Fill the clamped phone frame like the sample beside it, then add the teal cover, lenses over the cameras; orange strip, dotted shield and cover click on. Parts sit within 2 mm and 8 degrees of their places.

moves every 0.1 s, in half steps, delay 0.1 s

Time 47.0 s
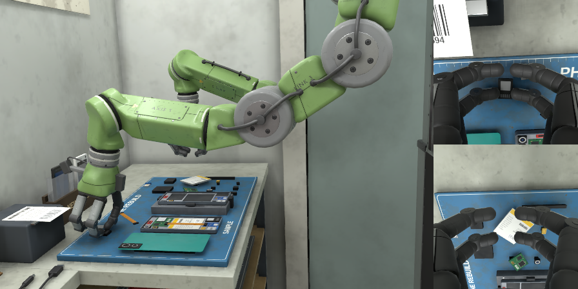C511 R478572557501600508598500481021t518481631i518518630m482518631r482482631e548530527 L432589462477597506527500596006t518512629i518490628m482485630r482515630e520530433

hold
L502494499
L504486500
L517476508500498500500
L533468516502498499500
L558466532504498498500
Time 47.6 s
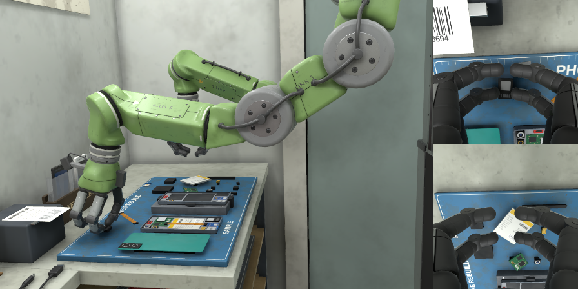C511 R478572557502600508598500481021t518481631i518518630m482518631r482482631e548530527 L433586463477597506526500597005t518512629i518490628m482485631r482515630e521530434

L578470544503498497500
L586482547503498497500
L587492549502498495500
L587500549504496494500
L587500549
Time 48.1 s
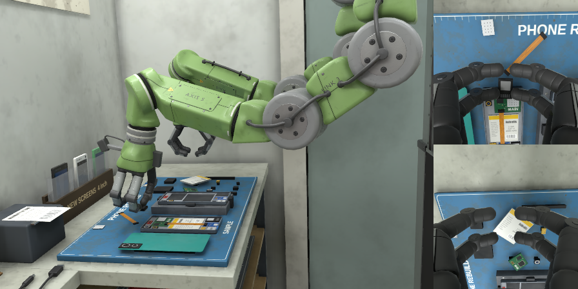C511 R478572557501600508598500481021t518481631i518518630m482518631r482482631e548530527 L452580474479597508524497597005t518512629i518490628m482485631r482515630e533532434

L587500549505498496500
L587500549504498494500
L589500548504496494500
L589500548
L587500549504498494500
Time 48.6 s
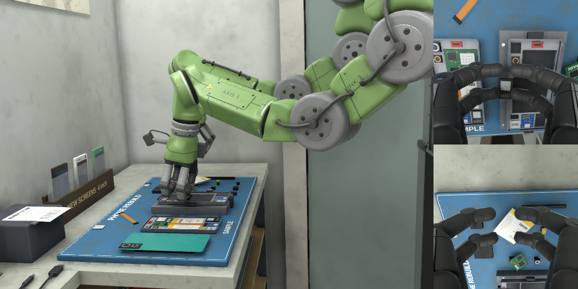C511 R478572557502600508598500481021t518481631i518518630m482518631r482482631e548530527 L475580487482598511521493598005t518512629i518490628m482485631r482515630e545533432

L584500546504498494500
L564502535503498497500
L543504523503498497500
L520502511
hold
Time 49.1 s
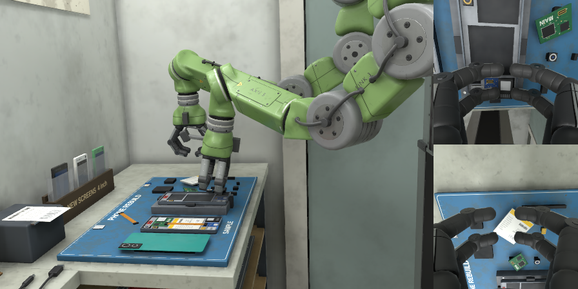C511 R478572557501600508598500481021t518481631i518518630m482518631r482482631e548530527 L493581498484598513518490598005t518512629i518490628m482485631r482515630e551533431

hold
L501500497
hold
hold
hold
L502502499
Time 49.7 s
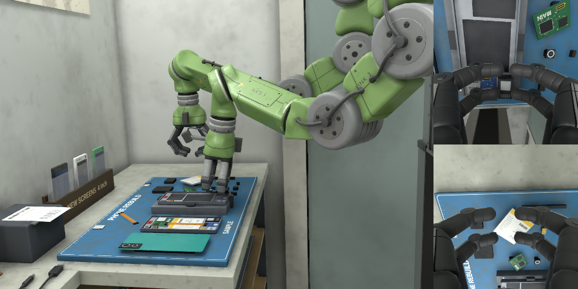C511 R478572557501600508598500481021t518481631i518518630m482518631r482482631e548530527 L494581498485598513518490598005t518512629i518490628m482485631r482515630e552533431

L500506500499500503500
L499508498
L501506497
L502504499
L502504499
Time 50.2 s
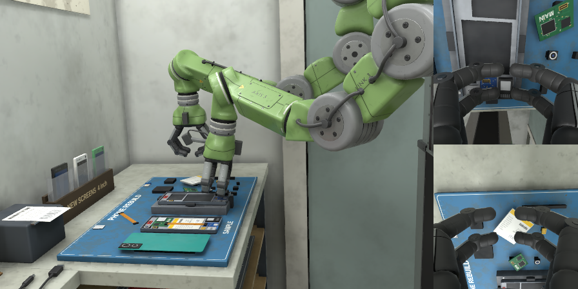C511 R478572557501600508598500481021t518481631i518518630m482518631r482482631e548530527 L494583499484598513518490598005t518512629i518490628m482485631r482515630e552533431

hold
hold
L500498496
L498498496
L498500496
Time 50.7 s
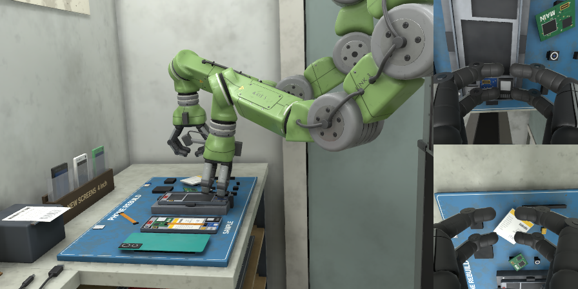C511 R478572557501600508598500481021t518481631i518518630m482518631r482482631e548530527 L494583498484598513518490598005t518512629i518490628m482485631r482515630e552534431

hold
Lt500502501i500498501m500502499r500497499
Lt500506502i500493502m500498500r500501500
Lt500508502i500490502m500495500r500505500
Lt500507501m500494500r500505500
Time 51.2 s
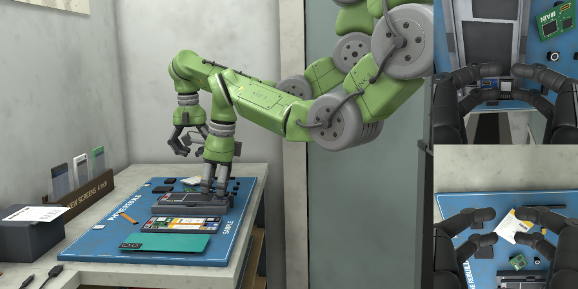C511 R478572557501600508598500481021t518481631i518518630m482518631r482482631e548530527 L493584498484598513518490598013t518515630i518486629m482485630r482516631e552534431

Li500495501
Lm500498500
hold
L502498499
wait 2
R483506496 L502494499
R465514496 L499486498
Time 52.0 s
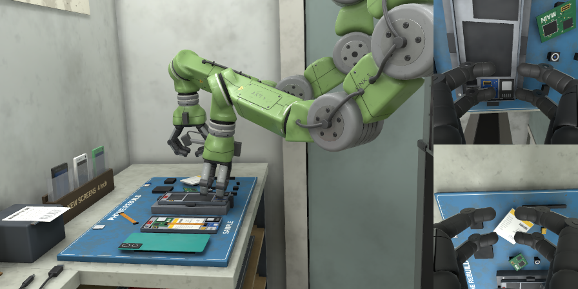C511 R478572557501600508598500481021t518481631i518518630m482518631r482482631e548530527 L493584498484598513518490598025t518521630i518480631m482480630r482521631e552534431

R454520494 L488482492499500498500
R449524494 L471482484
R447524493 L449486472498500496500
R449522494 L432492460496500495500
R449522494 L426492451496500495500
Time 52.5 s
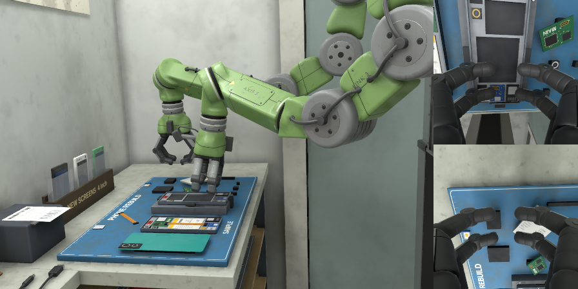C511 R466578556502600508598499481021t518481631i518518630m482518631r482482631e538528529 L487580495486598512518491598025t518521630i518480631m482480630r482521631e549532432

R449522494 L430490445496500495500
R449522494 L436486439497500497500
R449520494 L442482432497500497500
R454518494 L450480421496500495500
R463516495 L457478412494500496500
